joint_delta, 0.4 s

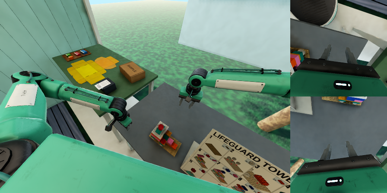R joints 102 33 -112 107 95 -73 79, 549 -126 182, 0 -1 -100, 13 99 -1, 48. L joints 81 56 -110 136 66 -75 60, 361 217 81, 0 0 -100, 42 91 0, 48. Torso joints 619. Base. Head 15 48. Camera 132 21 668, 64 17 -74, 26 -97 0

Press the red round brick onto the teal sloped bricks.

R500501499499498500499500 B500500500 E499500
